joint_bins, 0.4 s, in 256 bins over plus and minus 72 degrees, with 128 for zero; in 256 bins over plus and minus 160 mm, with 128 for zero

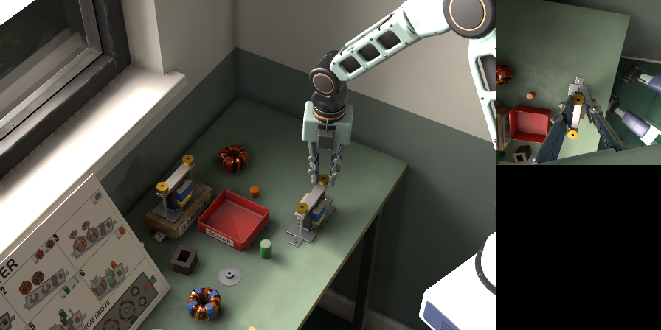R joints 10 31 21 112 -17 39 -113, 477 59 866, 0 1 -100, -72 -70 -1, 22. Torso joints 327. Camera -369 867 2120, 56 -40 -72, -61 -80 -3

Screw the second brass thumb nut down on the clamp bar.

113 126 109 128 143 126 194 23 128
